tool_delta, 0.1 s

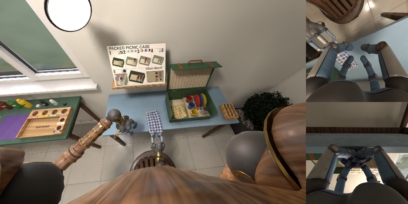R 32 1007 284, -11 10 99, -72 -70 0, 9, tips 0 -17 171, 12 -3 168, -2 11 168, -9 -1 167. L -191 859 278, 18 98 2, -91 17 -37, 40, tips 0 30 179, 29 0 179, 0 -29 179, -29 0 179. Base. Camera 1006, 0 84 54, 100 0 0

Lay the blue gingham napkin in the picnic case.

R499501498500500500491t500512494i482503489m502483489r515501491 L500500500500500500501t500500500i500500500m500500500r500500500 B500500500
